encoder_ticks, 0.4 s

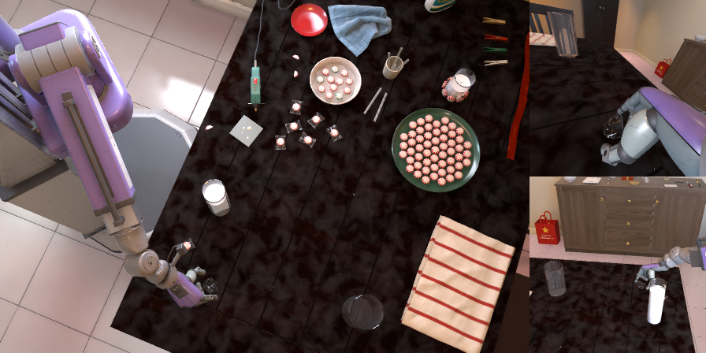R joints 98 64 36 49 -37 -31, 89 -571 20, 47 0 -88, -1 -100 0, 36, tips 15 9 122, 15 86 123, 7 36 87, -9 32 78, -19 32 70. Torso joints 678. Camera 193 -705 1501, 12 21 -97, 87 -49 0
3165,2775,36,2604,1631,1692,36,15,9,122,15,86,123,7,36,87,-9,32,78,-19,32,70,678

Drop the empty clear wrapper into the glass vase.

3162,2769,38,2609,1638,1688,30,15,15,122,15,80,123,6,36,87,-9,31,78,-18,32,71,678
